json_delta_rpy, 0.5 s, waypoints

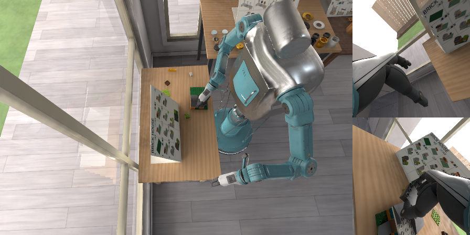R 318 -75 112, 13 5 -99, 90 41 14, 27, tips 17 18 107, 16 75 108, 6 44 63. L 399 437 283, 0 0 -100, -100 0 0, 96, tips 15 12 123, 21 -106 124, 4 -106 125. Base. Camera 625 450 1332, -8 -36 -93, -96 27 -2

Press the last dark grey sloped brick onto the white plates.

{"right": {"position": {"x": 1.3, "y": 1.4, "z": -0.2}, "rotation": {"roll": -0.4, "pitch": 0.2, "yaw": -0.5}, "grip": 0.12, "thumb": {"thumb_x": 0.2, "thumb_y": 7.2, "thumb_z": -2.0}, "index": {"index_x": 1.0, "index_y": -8.9, "index_z": -2.1}, "middle": {"middle_x": 0.0, "middle_y": 0.1, "middle_z": 0.0}}, "left": {"position": {"x": 1.3, "y": 1.7, "z": -1.3}, "rotation": {"roll": -0.2, "pitch": 0.0, "yaw": 0.0}}, "base": {"forward": -3.5, "left": -3.3, "turn_left": -0.9}}
